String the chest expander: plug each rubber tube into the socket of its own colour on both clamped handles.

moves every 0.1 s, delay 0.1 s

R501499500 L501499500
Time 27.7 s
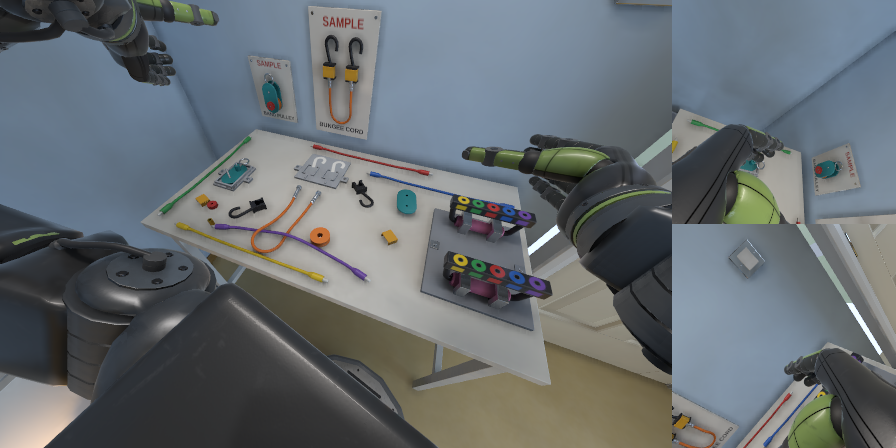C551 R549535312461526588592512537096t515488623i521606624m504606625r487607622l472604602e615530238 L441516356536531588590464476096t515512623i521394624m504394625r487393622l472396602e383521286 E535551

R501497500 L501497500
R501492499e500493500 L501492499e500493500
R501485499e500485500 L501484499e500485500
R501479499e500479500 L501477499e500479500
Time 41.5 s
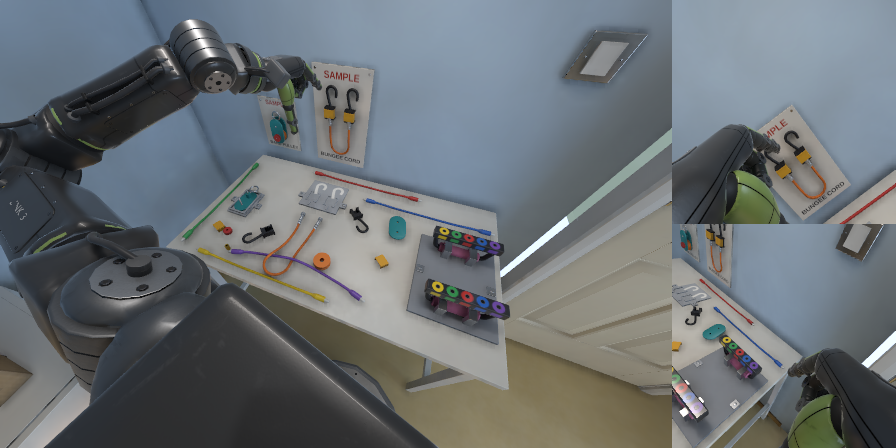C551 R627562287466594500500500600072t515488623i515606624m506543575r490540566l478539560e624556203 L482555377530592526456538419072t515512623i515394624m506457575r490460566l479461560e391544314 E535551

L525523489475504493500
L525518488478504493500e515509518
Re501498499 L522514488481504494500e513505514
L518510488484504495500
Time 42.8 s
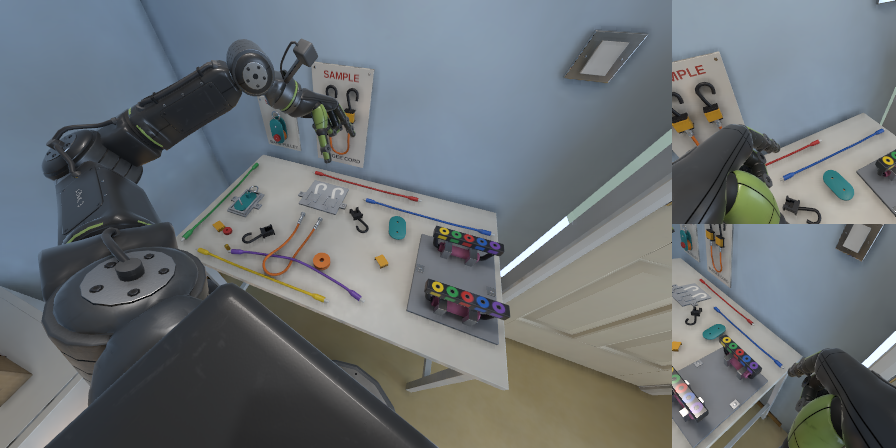C551 R627562287465594500500500600072t515488623i515606624m506543575r490540566l478539560e623556202 L499567367544586475450500413072t515512623i515394624m506457575r490460566l479461560e401550325 E535551

hold
hold
L499498498
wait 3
E496500
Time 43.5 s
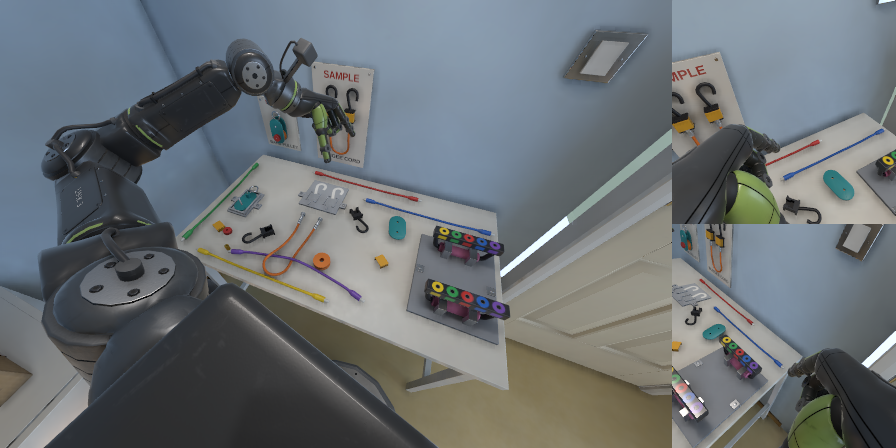C551 R627562287465594500500500600072t515488623i515606624m506543575r490540566l478539560e623556202 L499567367544586475450500413072t515512623i515394624m506457575r490460566l479461560e401550325 E535551

E476500
E445499
E412499
E389498
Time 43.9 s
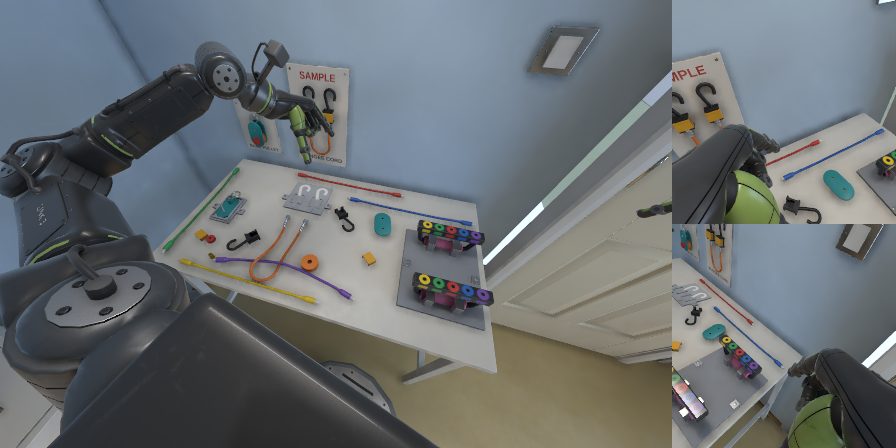C551 R619562304466594495487500599072t515488623i515606624m506543575r490540566l478539560e626556219 L482567366547586481462500407072t515512623i515394624m506457575r490460566l479461560e389550311 E527550

E383499
E396499
E427499
hold
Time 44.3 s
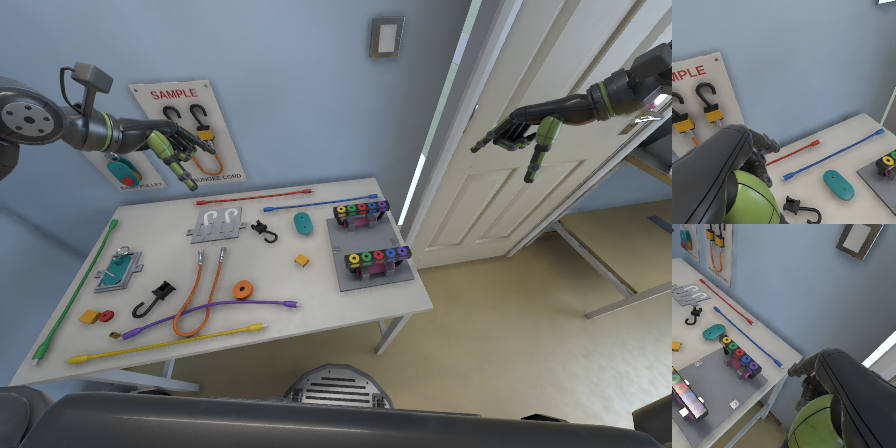C550 R569562353472594479440500580072t515488623i515606624m506543575r490540566l478539560e616556283 L419567341550586506512500401072t515512623i515394624m506457575r490460566l479461560e364551249 E498550

hold
hold
hold
hold
hold
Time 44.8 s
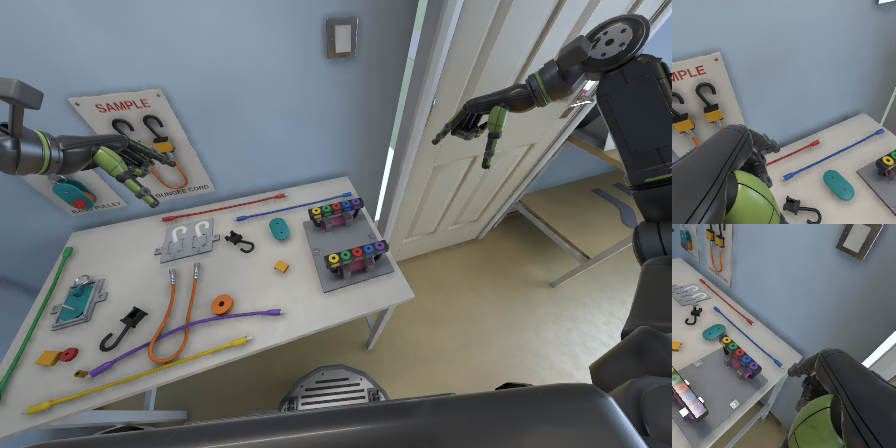C550 R561562357474594478436500577072t515488623i515606624m506543575r490540566l478539560e613556290 L412567337549586509518500402072t515512623i515394624m506457575r490460566l479461560e363551241 E495550

hold
B500500503
B500500510
B500499520
B500499530
B500499539
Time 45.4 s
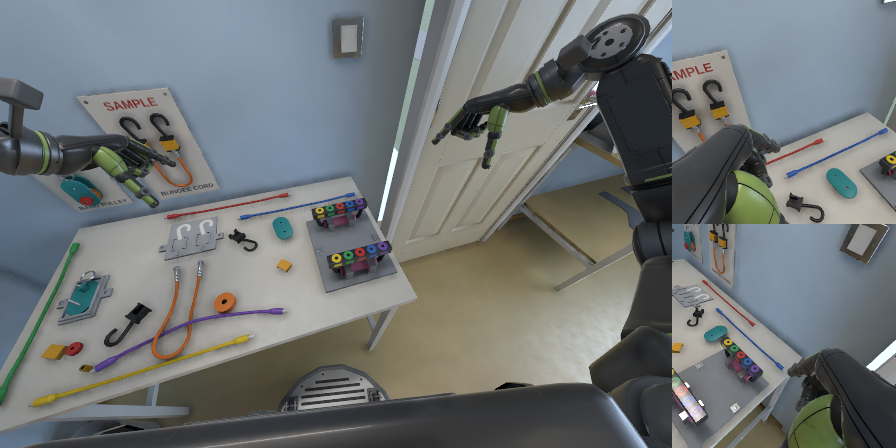C550 R561562357473594478436500577072t515488623i515606624m506543575r490540566l478539560e612556291 L412567337549587509518500402072t515512623i515394624m506457575r490460566l479461560e363551239 E495550

B500499548
B500498556
B500498563
B500498570
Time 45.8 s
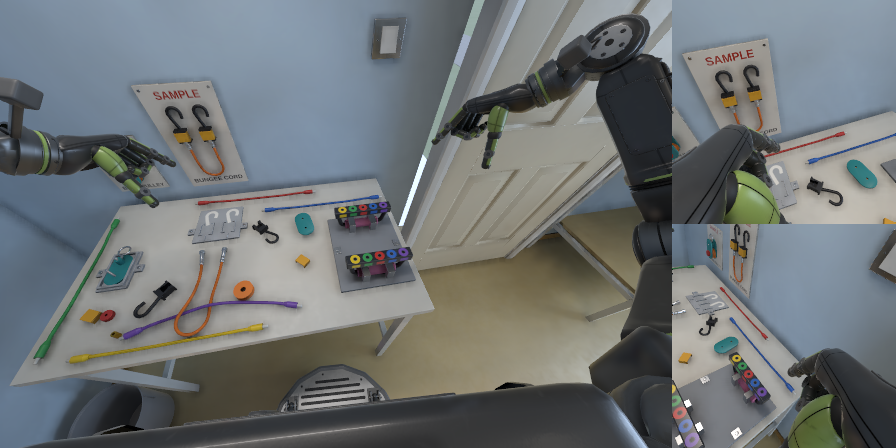C550 R561562357473594478436500577072t515488623i515606624m506543575r490540566l478539560e611556293 L412567337549586509518500402072t515512623i515394624m506457575r490460566l479461560e363551238 E495550

B500497575
B500497578
B500498579
B500498581
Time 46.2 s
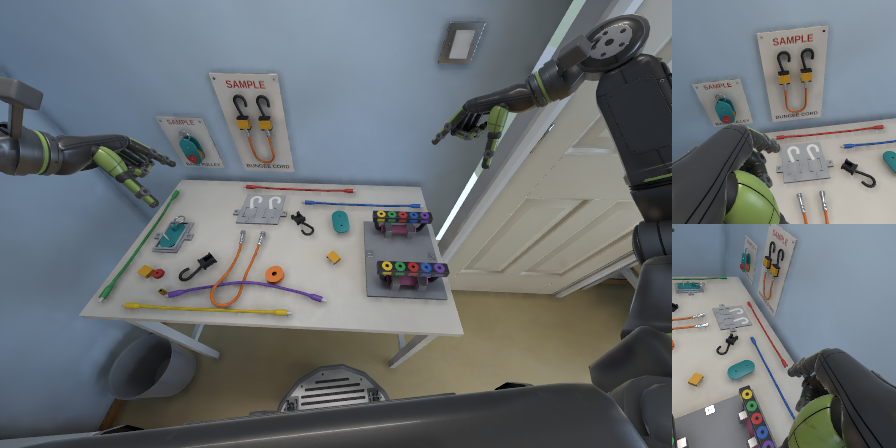C550 R561562357474594478436500577072t515488623i515606624m506543575r490540566l478539560e613556290 L412567336549586509518500402072t515512623i515394624m506457575r490460566l479461560e363551241 E495550

B500497582
B500497580
B500498576
B499498573
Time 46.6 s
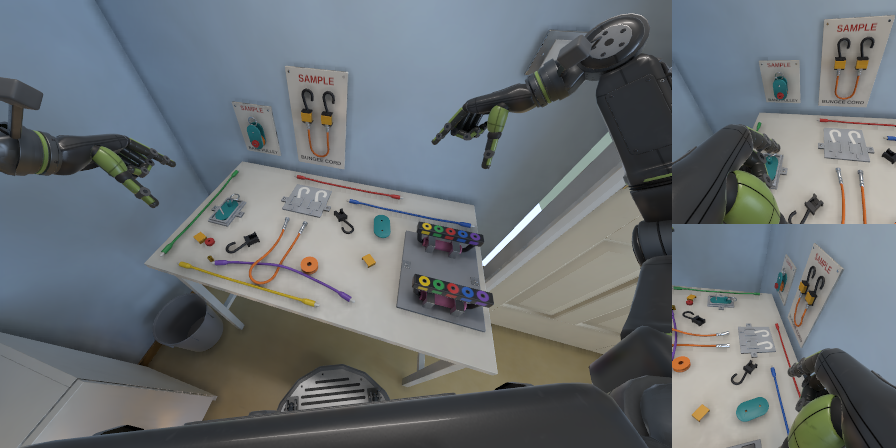C550 R561562357474594478436500577072t515488623i515606624m506543575r490540566l478539560e611556293 L412567336549586509518500402072t515512623i515394624m506457575r490460566l479461560e363551237 E495550

B499498568
B500498562
B500498555
B500498546
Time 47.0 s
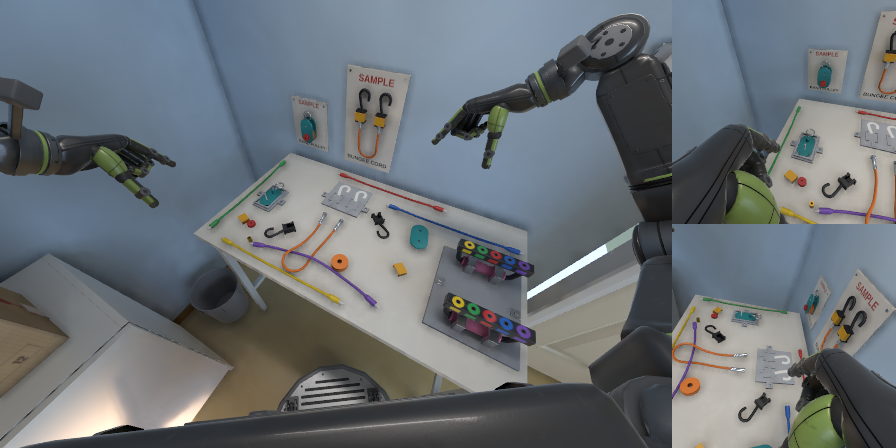C550 R561562357474594478436500577072t515488623i515606624m506543575r490540566l478539560e612556292 L412567337549586509518500402072t515512623i515394624m506457575r490460566l479461560e363551239 E495550

B500499536
B500499527
B500499518
hold
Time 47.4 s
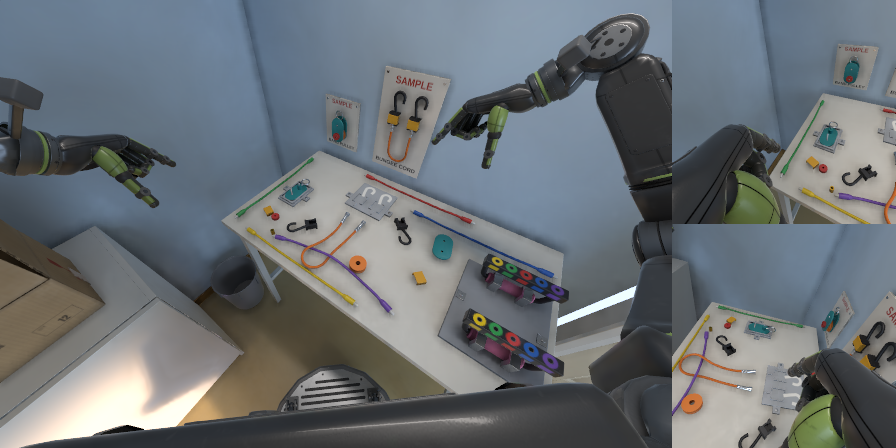C550 R561562357474594478436500577072t515488623i515606624m506543575r490540566l478539560e613556290 L412567337549586509518500402072t515512623i515394624m506457575r490460566l479461560e363551241 E495550

hold
hold
hold
hold
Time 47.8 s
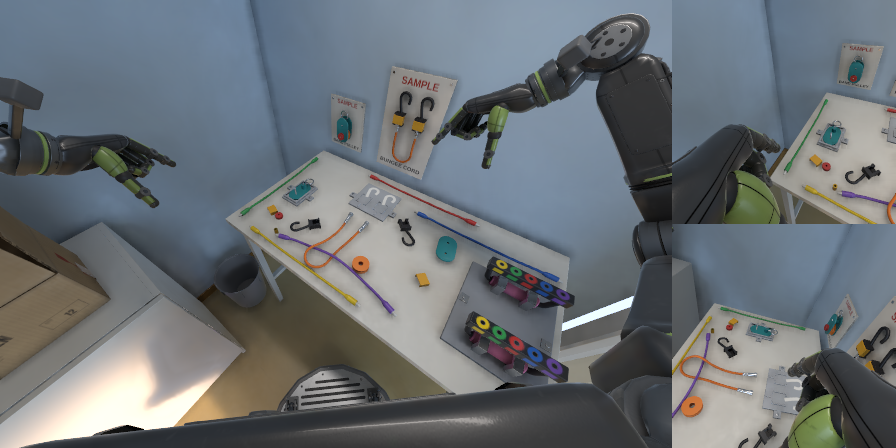C550 R561562357474594478436500577072t515488623i515606624m506543575r490540566l478539560e613556290 L412567337549586509518500402072t515512623i515394624m506457575r490460566l479461560e363551241 E495550

R496508491498493501500t500510502i500490502 L501498499t500490502i500510502
R492517484496485501500t500512501i500489501 L502498499t500488502i500511502
R490521481496482501500t500513501i500486501 L502498499t500487501i500514501
R490520482496482502500t500511500i500488500 Lt500490500i500511500
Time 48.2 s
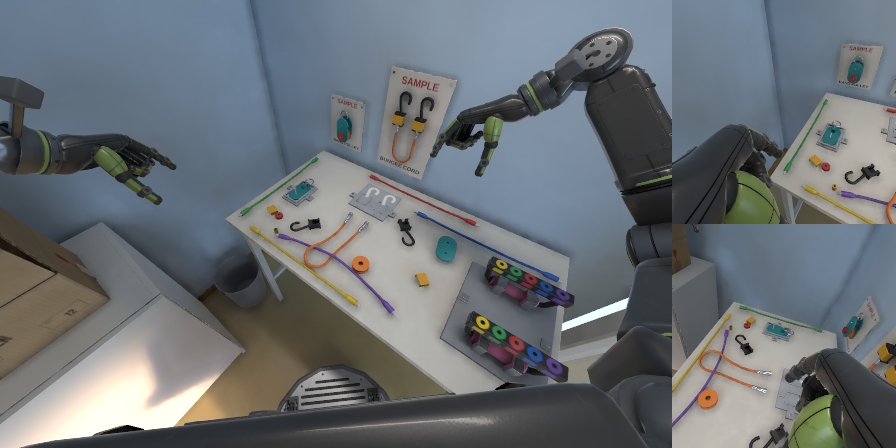C550 R559567353476593471426502567056t515498625i515595625m506543575r490540566l478539560e612558290 L413567337549586509518500402056t515502625i515405626m506457575r490460566l479461560e363551242 E495550

R490520481496482502500t500511500i500488500 Lt500491499i500510499
R490520481495483502500t500511500i500489500 Lt500490500i500510500
R490521481495483501500t500510500i500488500 Lt500490500i500512500
R490521481495482501500t500510500i500495500 Lt500489500i500511500
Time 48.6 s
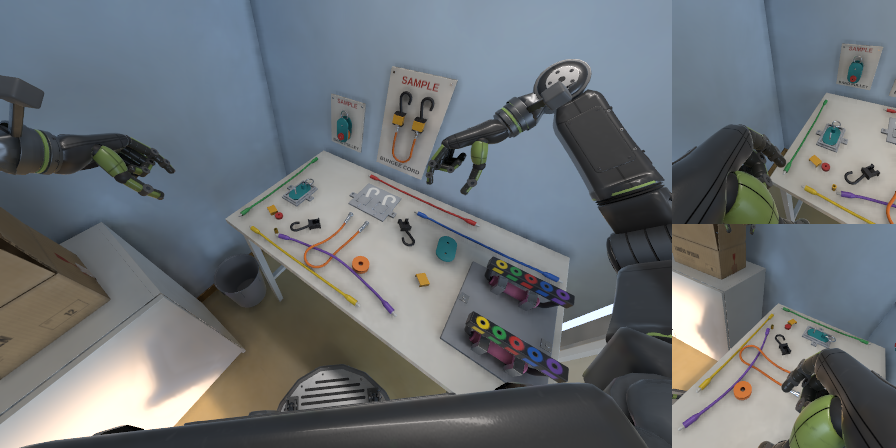C550 R555576345483590460411503546035t515511625i515580626m506543575r490540566l478539560e611562291 L413567337549586509518500402037t515490625i515419625m506457575r490460566l479461560e363551242 E495550

R490521481496482502500t500508500i500495500 Lt500491500i500505500
R490520481496483502500t500503499i500493499m500500499r500500499 Lt500497499i500506499r500500499
R489520481495483502500t502520495i503474493m500500497r500500498l501501498 Lt501480496i502524494m500500498r500500498l500499498
R490520481495483501500t500507499i500493499m500501500r500501500l501500499 Lt500495499i500506499m500499500r500500499l500499500
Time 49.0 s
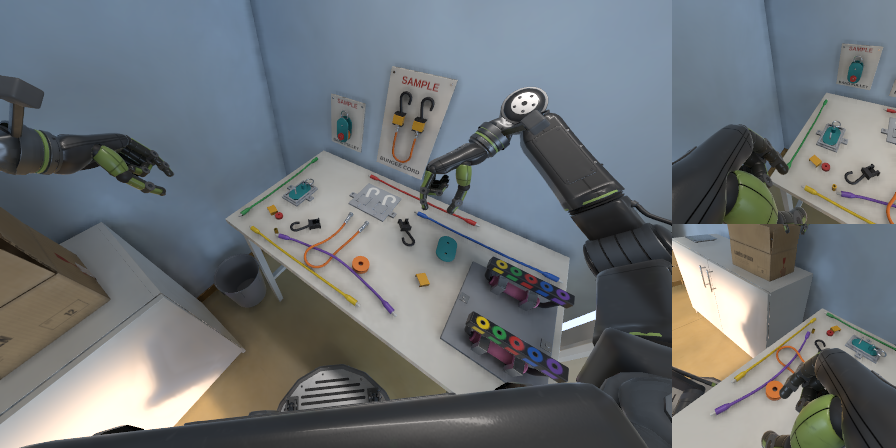C550 R551586336494586450402503518015t516524623i516565624m506543573r490540565l479539559e607569293 L413567337549586509518500402016t515477624i516435624m506457574r490460566l479461559e363551242 E495550

R490521481496482501500t500498501i499508502l501500500e492507505 Lt502477494i503517494m500499498r500499498l500500498
R490521481496482502500t499491502r500500501l500500501e494502505 Lt499508502i498486503m500500501r500500501l500500501
R489521481496483502500i499508501e493502506 Lt499510502i498487503
R489520481495483502500e493501506
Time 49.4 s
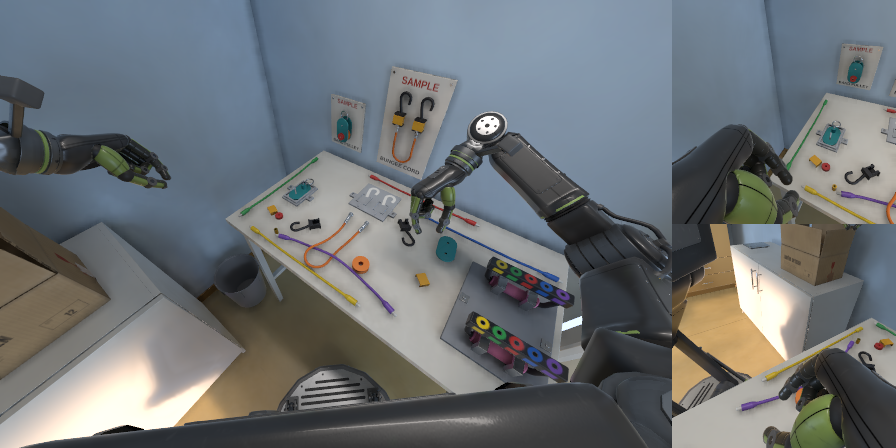C550 R547595329505583445400502494020t515523624i515572626m506544574r490540566l479539559e604571295 L413567337549586509518500402007t516469623i516437624m506457574r490460565l479461559e363551242 E495550

R490520480495483502500t500499500e491502508
R490521480496483501500e491501508
R489522480496483501500e489504508
R489523480496483502500e488503509
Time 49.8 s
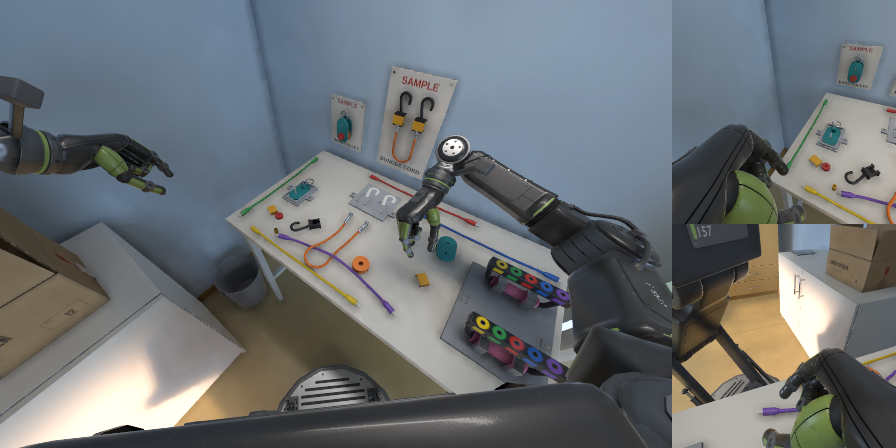C550 R543604320518580443405499469022t515522624i515572625m506544574r490540566l479539560e601571297 L413567336549586509518500402021t515478624i515428625m506457574r490460566l479461560e363551242 E495550

R488527479496483502500e486507508
R488531480496484502500e485507508
R489533482497488501500e485510507
R490533486498492501500e486513504
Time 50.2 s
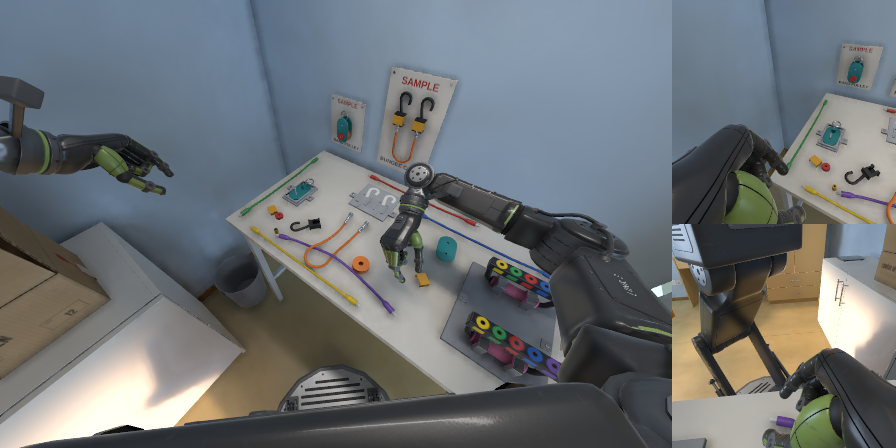C550 R538618311531577444416494446022t515522624i515572625m506544574r490540566l479539560e594575301 L413567337549586509518500402021t515479624i515428625m506457574r490460566l479461560e364551242 E495550

R491531489499496501500
R492530491500498500500
R492530493
R492528494
